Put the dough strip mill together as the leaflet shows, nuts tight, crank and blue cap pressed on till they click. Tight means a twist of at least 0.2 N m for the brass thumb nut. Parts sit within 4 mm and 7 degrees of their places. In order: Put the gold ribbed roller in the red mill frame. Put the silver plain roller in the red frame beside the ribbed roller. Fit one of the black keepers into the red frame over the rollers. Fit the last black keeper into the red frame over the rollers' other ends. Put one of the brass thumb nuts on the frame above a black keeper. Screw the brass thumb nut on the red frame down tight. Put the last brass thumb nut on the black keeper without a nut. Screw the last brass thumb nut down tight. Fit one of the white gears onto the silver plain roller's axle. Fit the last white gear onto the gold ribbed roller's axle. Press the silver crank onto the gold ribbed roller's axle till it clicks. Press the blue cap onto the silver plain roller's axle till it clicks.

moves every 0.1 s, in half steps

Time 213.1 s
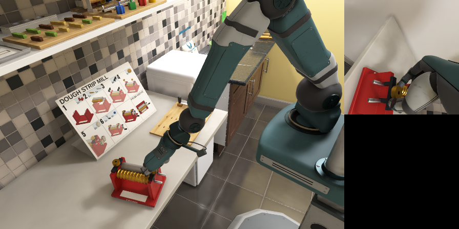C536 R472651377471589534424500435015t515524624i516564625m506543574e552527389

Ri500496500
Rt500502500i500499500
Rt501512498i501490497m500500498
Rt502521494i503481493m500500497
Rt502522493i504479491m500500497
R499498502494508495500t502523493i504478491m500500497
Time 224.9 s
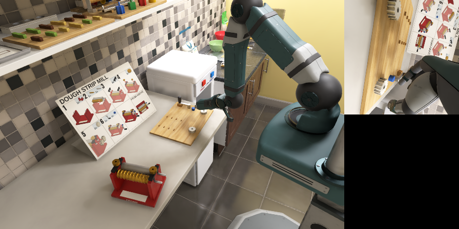C536 R527668492503559581400500504023t515521624i515573625m507543574e556546449

hold
R499522502
R501540503
R501542503
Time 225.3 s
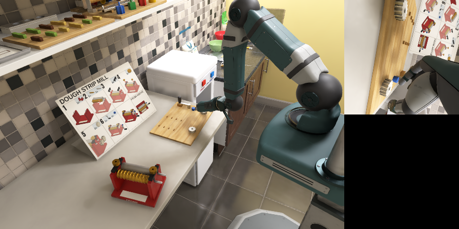C536 R527672492503559581400500504023t515521624i515573625m507543574e554550451

R500532500
R501518498
hold
hold
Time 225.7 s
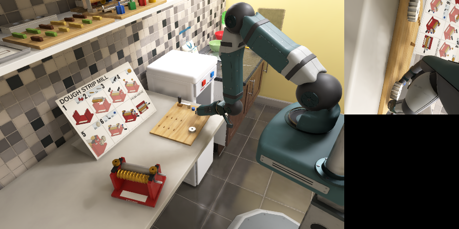C536 R527677492503559581400500504023t515521624i515573625m507543574e552554454

hold
Rt501504500i500495500
hold
Ri500495500
Rt500503500i500495500
Rt500503500i500495500
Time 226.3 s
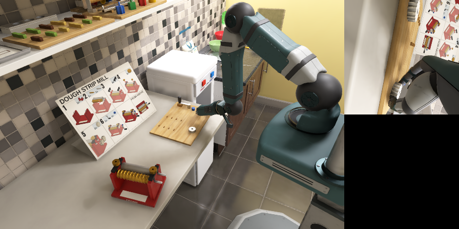C536 R527677492503559581400500504017t515524624i515569625m507543574e552554453

hold
Rt501511498i502489497m500500498
Rt502519495i503482494m500500497
R498488499t502520494i503481493m500500497
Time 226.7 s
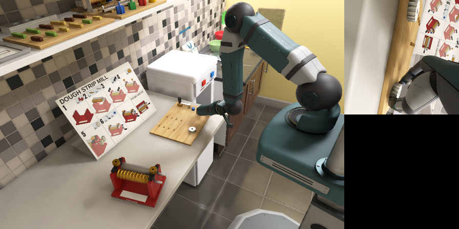C536 R527677492503559581400500504015t515525624i516565625m507544571e552554453

R499468497497500501500t502522493i503480493m500500497
R491456476482506510500m500500497
R476456445460514521500m500500497
R466464421441522528500t502521494m500500497
